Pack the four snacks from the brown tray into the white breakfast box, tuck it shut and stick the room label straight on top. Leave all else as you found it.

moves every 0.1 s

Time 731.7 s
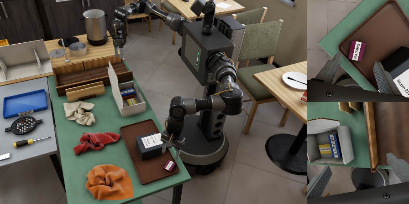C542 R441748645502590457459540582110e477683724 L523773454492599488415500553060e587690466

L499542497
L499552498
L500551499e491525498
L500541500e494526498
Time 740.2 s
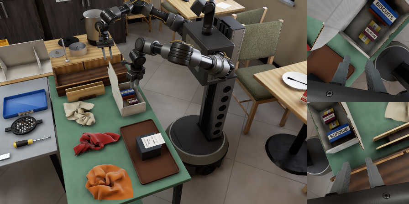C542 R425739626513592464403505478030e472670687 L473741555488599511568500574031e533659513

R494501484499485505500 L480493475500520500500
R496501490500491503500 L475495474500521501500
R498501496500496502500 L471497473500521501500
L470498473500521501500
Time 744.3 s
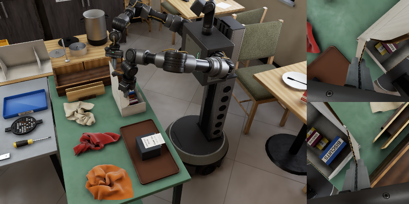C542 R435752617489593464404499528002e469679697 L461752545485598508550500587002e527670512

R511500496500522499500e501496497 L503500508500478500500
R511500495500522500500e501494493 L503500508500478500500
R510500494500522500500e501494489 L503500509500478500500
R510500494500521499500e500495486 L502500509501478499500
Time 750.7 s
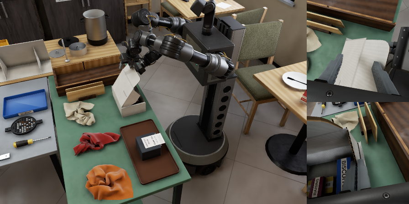C542 R456765613423555469463500593002e482672638 L458736596466589531587518545058e523660530

L516522505497496508500
L513526504496496507500e497502503
L510527503496497507500e495504506
L507524502497497506500e494505507
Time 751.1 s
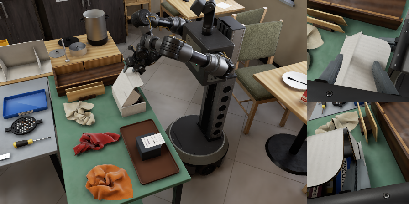C542 R456765613423555469463500593002e483672638 L462745598454585525582530548058e523661530

L505517501498498504503
L502501498499500500503
L500485494500502497503
L502479485501502496500
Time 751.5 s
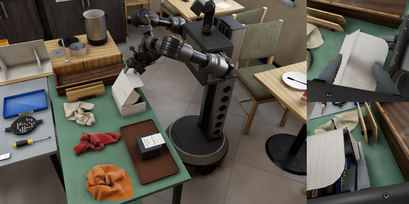C542 R456765613423556469463500593002e482672639 L463744597454585525582530548061e523661530

L504483477502502496500
L509494471501502496500
L511500472501502497500
L508503481500501498500
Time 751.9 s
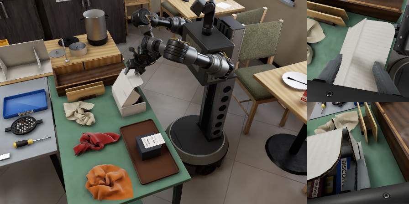C542 R456765613423556469463500593002e482672639 L466741587459587528585526547061e528660521

hold
hold
hold
R500500501500500500513 L500500500
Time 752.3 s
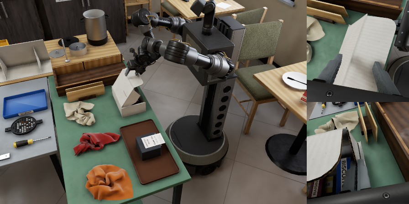C542 R456765613423556469463500593002e482672639 L466742586459587527585525547061e528660519

hold
hold
R500500500
R502499500
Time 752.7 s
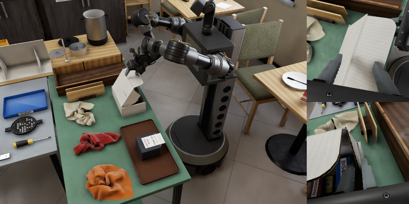C542 R456765613423556469463500593015e482672639 L466742586459587527585525547061e528660519

R511493504e517488482
R518486510500500499500e526481477
R513485523502500495500
R500490535504501491509
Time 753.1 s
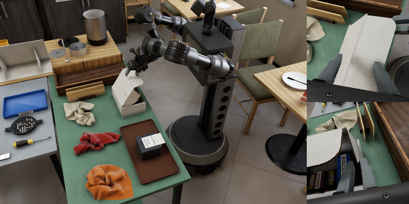C542 R461761618425559470463499593015e487666636 L467741585459587528585525547061e528660519

R486493533505501489500 L500503501
R477491521504500490528 L501506503
R468484509504500489500 L505508502
R460477505505499487530 L509509501500499501500
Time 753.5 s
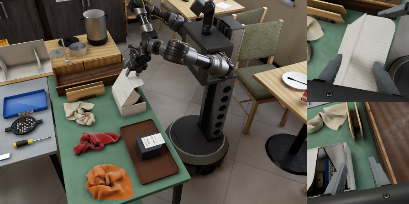C542 R451757626434571475464499593050e475663675 L467743586459587527585525546061e528661519

R457477501505499485500 L511511501
R458482497505499485513e503499536 L510512502
R466493484505499485500e499501498 L509512501500500501500
R474503471506499486509 L509512500500500501500
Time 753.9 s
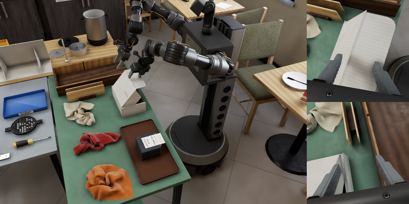C542 R437751623449584479463500593077e476663692 L471747587458587527584526547061e527662518

R483515459506500486500 L509512500
R487522453506500487510 L509513500499500501500
R490526449505500487500 L508513501e497502503
R491527448505500487509 L508513500
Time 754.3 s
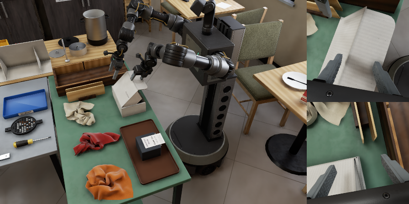C542 R431759606466593486462500593096e472670673 L474752588457586526584528548061e526664518

R492527448505500487500 L506509500
R493528449506500488500
R500532455504500491500
R508537461502500495500
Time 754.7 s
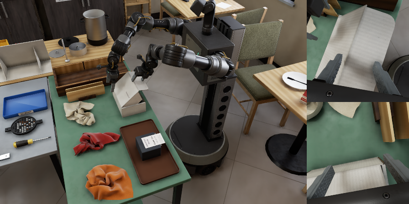C542 R430771588480598492462500593098e474682646 L475754587457586526584527547061e526665518

R513539473
R515534482500500500503
R512523492
R509513498
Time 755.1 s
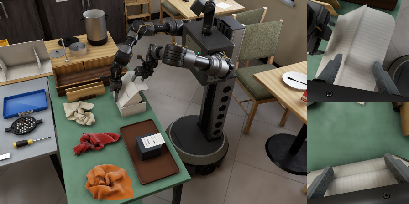C542 R435782581481598492462500593101e475692638 L475754587457586526584527547061e526665518

R505505501 L500504500499499502500
L501509499498498504500
L499517497497496507500
L496522494496495510500
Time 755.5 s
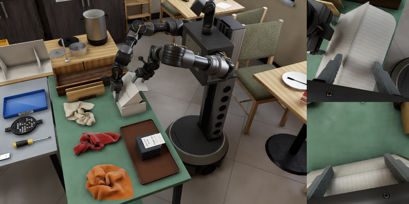C542 R436783581480598492463500593101e475692639 L475758587451584523580534549061e524666520

L490524491496495508500
L485522490
L483517490499499502500
L484513491
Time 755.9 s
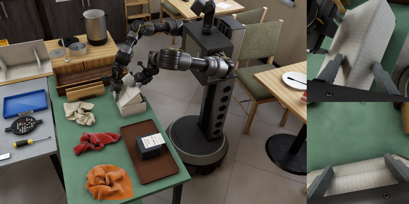C542 R436783581481598492463500593101e475692639 L471765584445582520577539551061e521672521

L490508494
hold
L498501498
hold
hold
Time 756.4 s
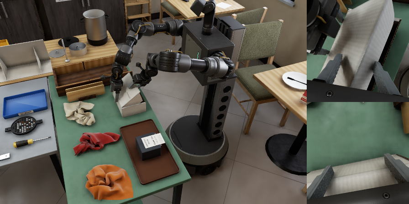C542 R436783581481598492463500593101e475692639 L469766584445581520577539551061e520674520

L500504499
L501507500
L503512501
L504515502
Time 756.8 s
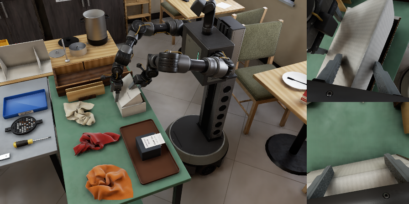C542 R436783581480598492463500593101e475692639 L470768584445581519576540551062e519675520

L506517502e494509507
L507516503500500499511
L508513503500500499500
L508510504500500499516
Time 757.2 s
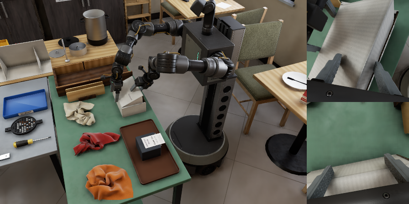C542 R436783581481598492463500593101e475692639 L473773585445581519576540550071e518678522

L508508504
R499499500 L505505504
R495490499 L506507504
R491481497 L506509503
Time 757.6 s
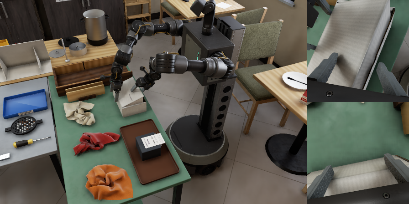C542 R435781581481598492462500593101e475692638 L475775586445581518576540550078e517679524

R492482497 L508514503
R496490498 L508517503
L506519503
L503517502
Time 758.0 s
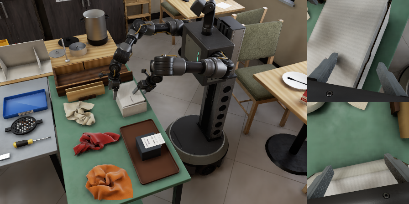C542 R433778580481598492462500593101e476690637 L477781587445581519576540550078e515684525

L502513502
L501509501
hold
hold
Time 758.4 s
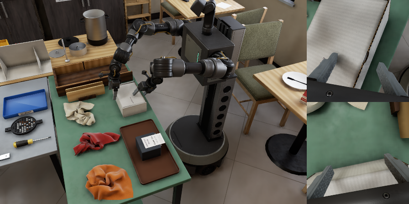C542 R433778580481598492462500593101e476690637 L477783587444581518576541550079e514687525

hold
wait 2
R499490505 L501492500
R499479509 L502480500501499499500
R499467514499498500500e499471518 L503469496504497499500e512473491
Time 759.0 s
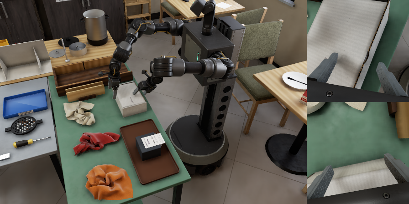C542 R433775582481598492462500593101e476687639 L477781587445581519576540551078e514684525

R502465515499494501500 L506467491507494499497e517474482
R503473512498488501500 L509475484511491498500e520486469
R505486506497483501500 L511484479514488498500e521498461
R505494503497480501500 L511491477516487498500e523506456
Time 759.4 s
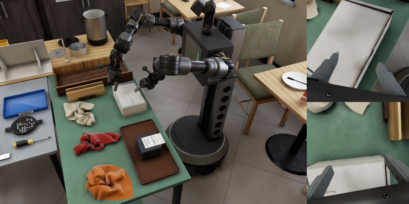C542 R434764586481597487450502587101e475678648 L480771582444580523571532563075e521678515

R506496502497479501500 L511492477517487499495
R507494503496479501500 L512491476516486499500
R507494503496479501500 L513490476516486499497
R507495503496479501500 L512491477516487498500
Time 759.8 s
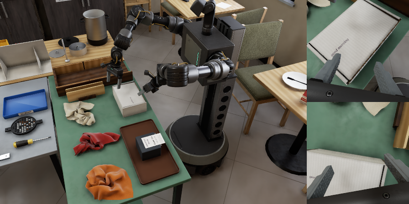C542 R436762587484596478429504570101e473675656 L485767573441575529558515580067e531682499

R506496503496479502500 L512492477516487498497
R506496503496479502500 L512492476516487498500
R507495503496480501500 L512491476516486499497
R508494504497480501500 L512491476516486499500e541514467
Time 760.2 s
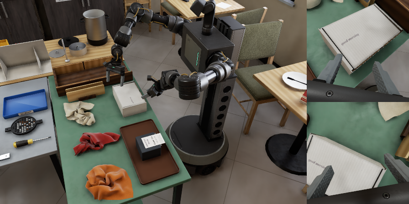C542 R439761588489595470412505547101e472673663 L489764564437570534543496590061e545687484

R508495504497479501500 L512491477517486498500e542511471
R508495503496479501500 L512491476516487498500
R507495503496479501500 L512491476516487498495
R507494504496479501500 L512490476516487499500
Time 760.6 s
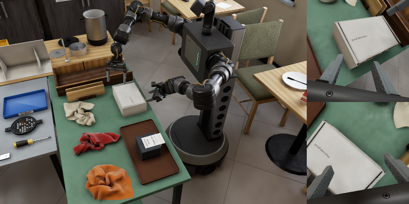C542 R442759589497593463403505522101e472672669 L493761555433565536526475593056e561692473

R507495504496479502500 L512491476516487499497
R507495504496480502500 L512492475516486499500
R508495504497480501500 L512494474516486498497
R508495504497479501500 L513495474517486498500
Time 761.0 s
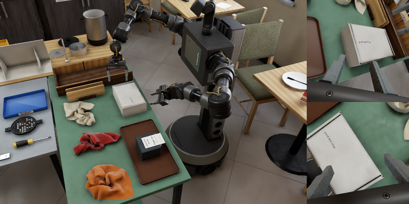C542 R444757591505591459400503494101e471672672 L498758545427558537509455589050e579698466

R508495504496479501500 L513496474516487498500
R508495504496479501500 L514498473516487498500
R507495505497481501500e498502505 L513498472516487499500
R505497504498487501500 L514500471516486499500
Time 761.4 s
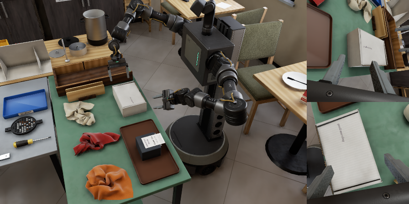C542 R447755592515589458405501468101e471671674 L503757535423553535493437577050e597705463

R503499502499494500500 L514501471516486499497
R501500500 L514504470516486498500
L514504470516487498500
L515505469516487498500
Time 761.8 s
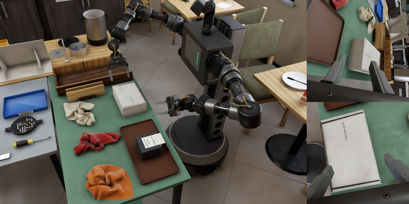C542 R448755593517589458407500463101e471672675 L508757524418547531479423560047e614710464

L515505469516486498500
L515506469516486498500
L514505469516486499500
L515506469516486499497e535510513
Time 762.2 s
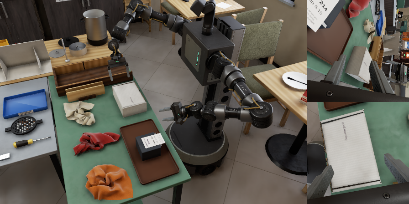C542 R448755593517589458407500463101e471672675 L513759512414543526468413537047e629713468

L515506469516487499500
L515505469516487498500
L515506468516487498500
L515506469516486498500
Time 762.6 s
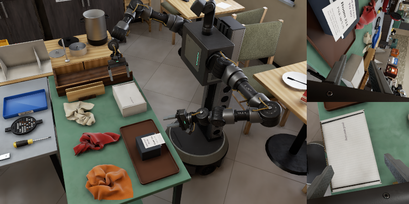C542 R448755593517589458407500463101e471672675 L519762500411541519461409512044e640716473

L514507470516486499500
L511511472514488498500e515504508
L506516477512490499497
L497521486507494499497
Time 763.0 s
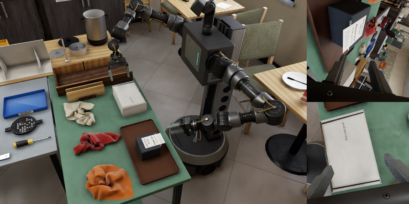C542 R448755593517589458407500463101e471672675 L523766489409540512459410488042e646718476

L492524495e479493488
L492517500
hold
hold
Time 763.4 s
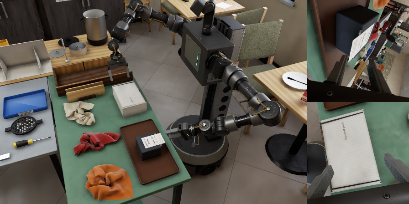C542 R448755593517589458407500463101e471672675 L521772488409540511459410485041e640716473

hold
L500500500
hold
hold
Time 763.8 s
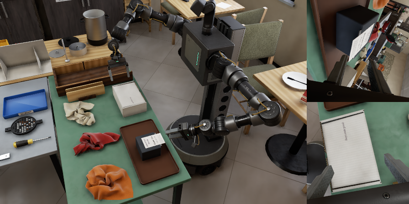C542 R448755593517589458407500463101e471672675 L521772488409540511459410485041e640716473

hold
hold
hold
L492503501
L483506502
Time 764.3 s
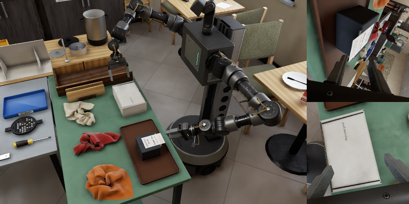C542 R448755593517589458407500463101e471672675 L520773488409540511459410485041e639716472

L478509502
L479509502
L484507502
L490505502
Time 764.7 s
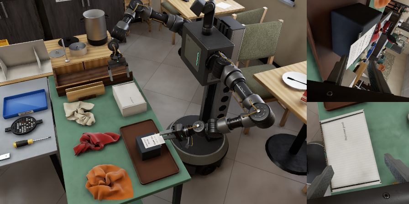C542 R448755593517589458407500463101e471672675 L512776489409540511459410485041e628715468

L495502501
hold
hold
L500500500500499500460
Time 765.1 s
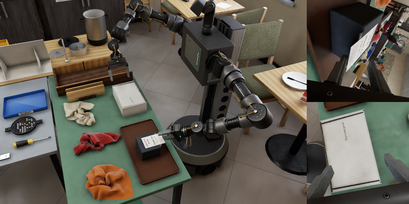C542 R448755593517589458407500463101e471672675 L511776489409540511459410485041e626714467

hold
hold
hold
hold
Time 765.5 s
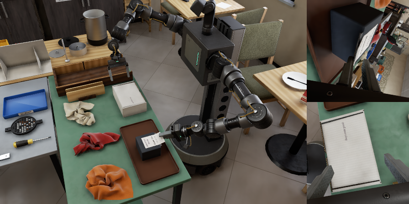C542 R448755593517589458407500463101e471672675 L511777489409540510459410485010e626714467

hold
L500499500
L500499500
hold
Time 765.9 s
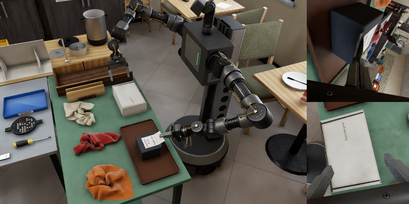C542 R448755593517589458407500463101e471672675 L511776489409540511459410485000e626714467

hold
hold
L499497500
L498494499
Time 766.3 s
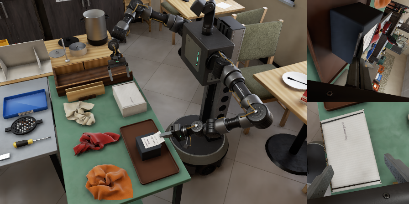C542 R448755593517589458407500463101e471672675 L511776489409540511459410485000e626714467

L496486498
L494478499
L490467505
L487459513
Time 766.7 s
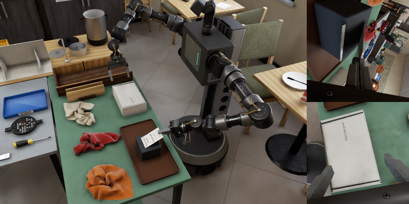C542 R448755593517589458407500463101e471672675 L508767490409540510459410485000e628714468

L482459525501500499500
L479467537501500498500
L476480548501500498500
L475491552501500498500
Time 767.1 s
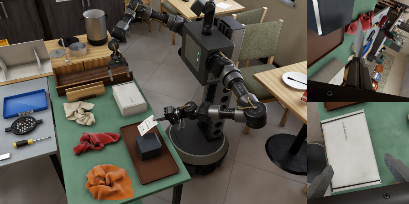C542 R448755593517589458407500463101e471672675 L501756504410542511457411484000e620711465

L475498555501500498500e437494491
L475500555501500498500e430494495
L475501556501500497500e423494500
L474501556e417488507
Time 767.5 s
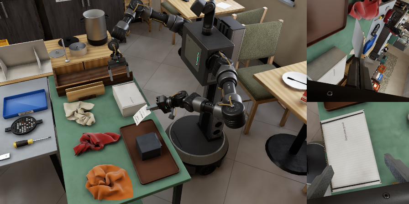C542 R448755593517589458407500463101e471672675 L491756525411544511454413482000e594708463

L474501556501500498500e413485514
L475501556501500498500
L475501556501500497500
L475501556501500497500
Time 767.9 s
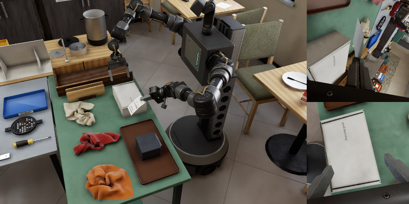C542 R448755593517589458407500463101e471672675 L482756546412547512452414481000e561701472

L474501556
L474501555500499498500
R500500501 L475501554500499497500e426441603
L475500554501499497500e443458601
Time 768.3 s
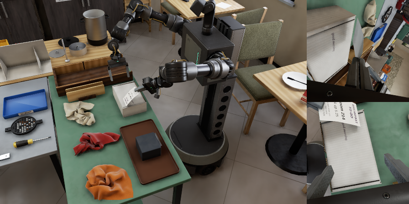C542 R448755593517589458407500463101e471672675 L472757567414549512450416481000e528678504

L476501555501499497500e459475589
L476502552501499497500e470484580
L480501544e481491561
L485501534501499498500e489496540
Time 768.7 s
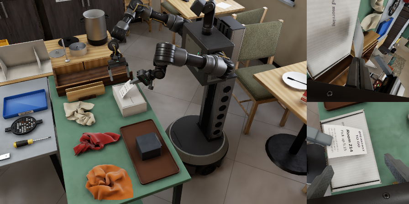C542 R448755593517589458407500463101e471672675 L464757586415551512447418479000e516671533

L492500519
hold
hold
hold
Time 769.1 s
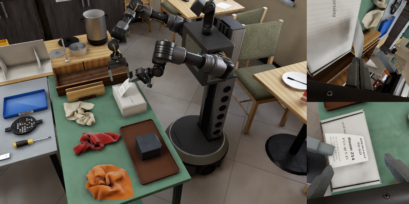C542 R448755593517589458407500463101e471672675 L463757589415552512447418479000e515671539

hold
R499504496503500502485 L500504500
R499510491507500503460 L500508500
R498517483512500505460e505504458 L502513500
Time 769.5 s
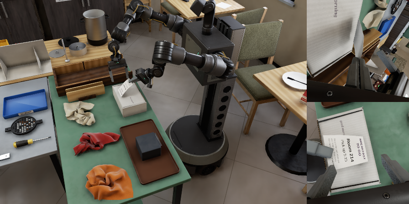C542 R448757591515592463407500463083e472672671 L463759589415552512447418479000e514672539

R498522479515500506460e508508446 L505516501
R497524477517500507460e513511437 L508518503
R497523479517500508467e516514437 L510518504
R498516485513500506500e514513453 L510518504
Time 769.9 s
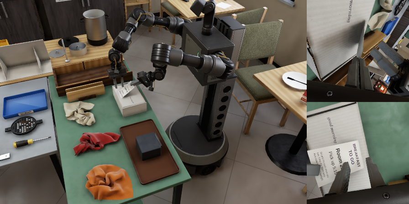C542 R446766583507598483407500462028e475676649 L466766590415552512447418479000e512677542

R500508491507500504500 L509518503e492520507
R499503498 L507519504e491529501
L505519504
L503517502
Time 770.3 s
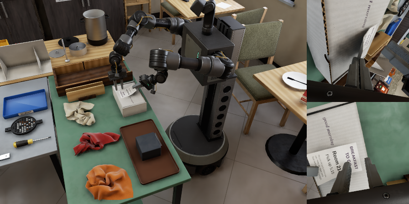C542 R446767582505599487407500463028e477678642 L468773591415552512447418479000e509686544

R501501500 L502512500
R508507502 L501507500
R515515505
R519522508
